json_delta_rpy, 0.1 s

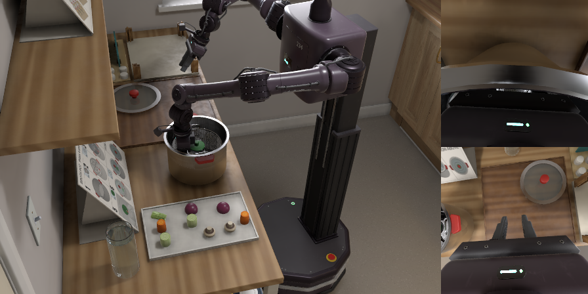R 436 -350 245, 53 -9 -84, -17 -99 0, 31. L 551 -28 49, 0 0 -100, -23 -97 0, 59. Base. Camera 944 1296 1263, -29 -71 -64, -93 37 1

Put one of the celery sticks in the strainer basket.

{"left": {"position": {"x": 0.0, "y": 0.5, "z": 0.4}}}
